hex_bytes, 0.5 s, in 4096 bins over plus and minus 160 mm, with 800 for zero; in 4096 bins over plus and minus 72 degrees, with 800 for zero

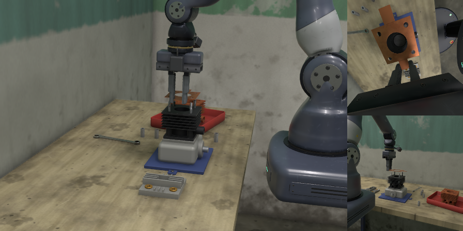R 20 288 1169, -1 100 0, 98 1 -22, 21. Base. Camera 1238, 1 27 96, 100 -3 0

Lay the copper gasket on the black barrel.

7FA7F9884800800800FF8800800800
